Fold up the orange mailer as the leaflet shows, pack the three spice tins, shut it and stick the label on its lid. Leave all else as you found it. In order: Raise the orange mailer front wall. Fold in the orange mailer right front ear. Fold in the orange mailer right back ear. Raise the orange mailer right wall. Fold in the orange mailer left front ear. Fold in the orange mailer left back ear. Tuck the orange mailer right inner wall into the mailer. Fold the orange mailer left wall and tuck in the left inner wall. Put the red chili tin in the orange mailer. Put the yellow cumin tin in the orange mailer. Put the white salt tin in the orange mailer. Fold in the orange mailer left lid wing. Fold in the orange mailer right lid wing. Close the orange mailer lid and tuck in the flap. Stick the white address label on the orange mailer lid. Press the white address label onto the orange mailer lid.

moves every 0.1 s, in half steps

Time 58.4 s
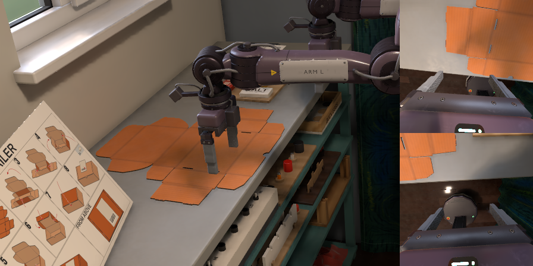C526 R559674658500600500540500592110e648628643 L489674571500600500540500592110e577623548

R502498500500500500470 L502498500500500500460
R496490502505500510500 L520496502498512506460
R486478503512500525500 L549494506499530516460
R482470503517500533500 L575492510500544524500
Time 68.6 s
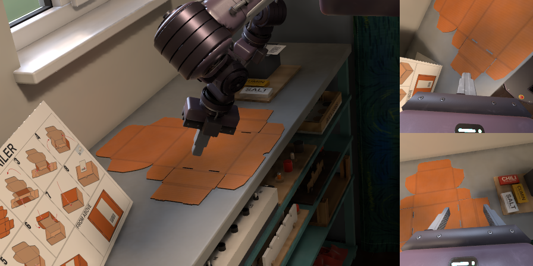C526 R498659652452582531551497586080e570575693 L474669572459588523591538515000e487576483

hold
R515510483499480492460 L500508530501488492540
R525524466501458482460 L495520563505474484540
R533532457502446478460 L493526587506466479540
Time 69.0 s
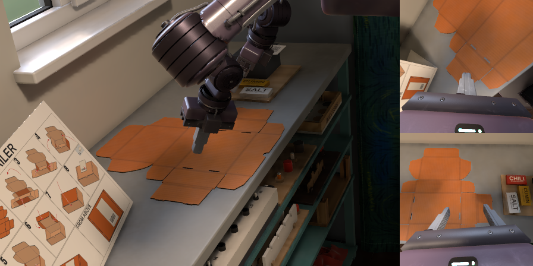C526 R502662647454586522531493595074e571573694 L473672581464591520591530528000e484582491

R539536453500438474500e494482502 L495528597506462477540
R544538448500436472460e486484501 L500528600506462475540
R546534446500436474460e479490494 L499528598506462475540
R548534446502436474460e471496488 L499526592504462476540
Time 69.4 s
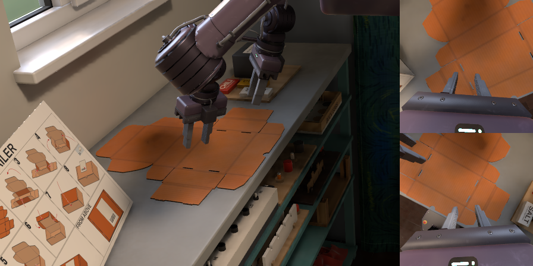C526 R511671635467594502481491598040e568570694 L472679604476596515583512555046e482596515

R546536448502436474500e462502481 L498522582504466480540
R544536450500438474500e456502475 L497518566505472484526
R547534452500438472500 L498514550505480488500
R545532452502438474500 L500506526504490494500
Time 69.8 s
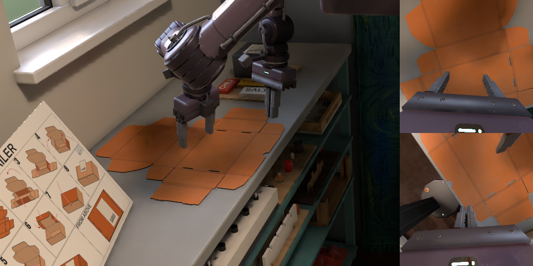C526 R521679625489599491436500576000e559571689 L472683618485598514572501570079e484600532

R541530457502444476500
R533524465500456480500
R526516476501468486500
R515508487502482494500
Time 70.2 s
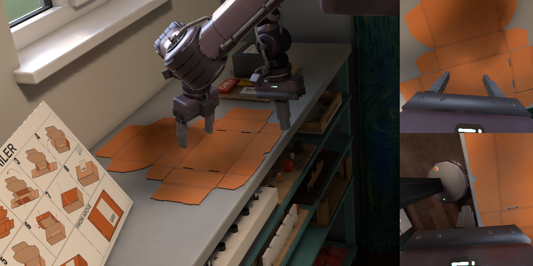C526 R528684618505599491416509553000e550574681 L472683617485598515571500570079e485601533

R506502496500494498500
R502500500
hold
hold
hold
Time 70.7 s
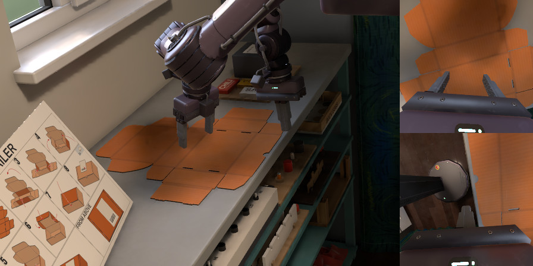C526 R528684618506599491415509552000e549574680 L472683618485598514571500570079e485601533

R492518499504500496500 L500522500
R484536497506500494500 L498544500
R484538497504500494500e475518466 L500544498
R488530499504500494500 L502532500
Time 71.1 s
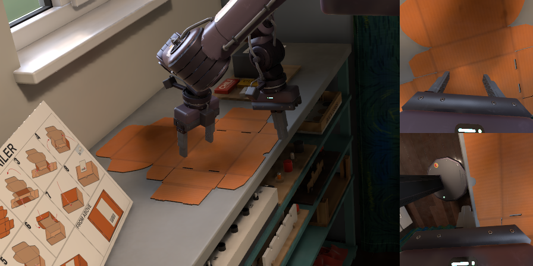C526 R525691617509599494416511552000e545577675 L471691618486598514571500570079e486602534

R496522500 L506524500
R500516502 L508518497
R496508504 L510518495
R490502507 L512524493
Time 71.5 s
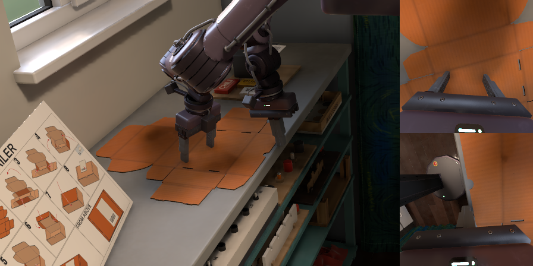C526 R524694617511599495416513552000e544579672 L471693618485598515571500570079e487603534

R483502509 L512526493
R477502512498500502500
R485498509486502507500
R487490509477504516500
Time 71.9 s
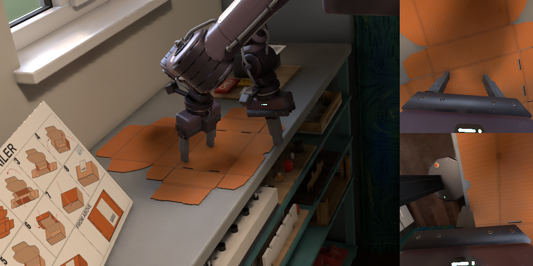C526 R522694618511599489416515552000e546579675 L471693618484597516571500570079e487603534

R485484509474502524500
R483480509476498530500
R479478512481496536500
R473474514487494535500e553482542
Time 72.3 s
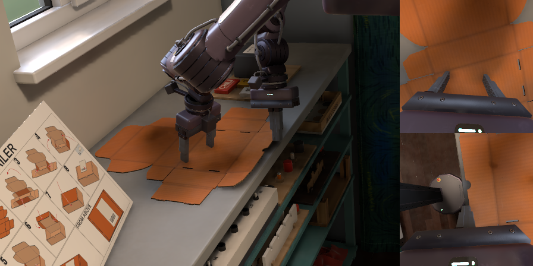C526 R521691619493595471412507547000e559577687 L471693618484597516571500571079e487603534

R469472518492494527500e534476529
R466472525497494518500
R464472529504498506500
R464476533510502495500 L515526489
